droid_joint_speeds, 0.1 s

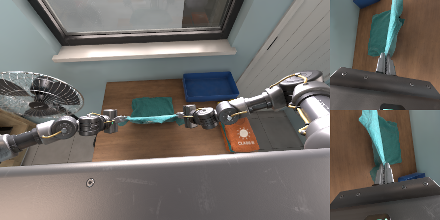R joints 65 36 -123 115 4 -44 20, 444 -100 185, 47 47 -74, 82 8 57, 2. L joints 31 54 -74 116 -17 -33 2, 439 202 186, 48 -46 -75, -82 7 -57, 3. Torso joints 937. Base. Camera 115 -4 854, 48 -3 -88, -6 -100 0

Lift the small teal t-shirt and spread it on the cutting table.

[-0.40, 0.00, -0.07, -0.05, 0.62, -0.07, -0.62, 1.00, -0.39, -0.02, -0.08, -0.03, 0.60, -0.01, -0.50, 0.96, 0.002, 0.000, 0.000, 0.00]
